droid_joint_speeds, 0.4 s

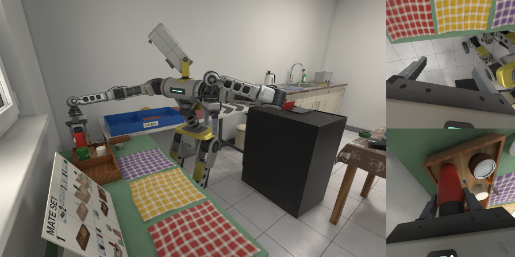R joints 65 62 -63 59 -83 82 107, 507 -462 150, 14 31 -94, -91 41 0, 59. L joints 96 91 -70 139 110 -107 11, 250 320 306, 0 0 -100, -64 -77 -1, 110. Torso joints 424. Base. Camera 902 746 592, -73 -58 -35, -62 78 -1

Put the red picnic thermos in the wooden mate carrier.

[-0.02, 0.00, 0.00, 0.00, 0.00, -0.03, 0.00, 0.54, 0.00, 0.00, 0.00, 0.00, 0.00, 0.00, 0.00, 0.00, 0.000, 0.000, 0.000, 0.000]
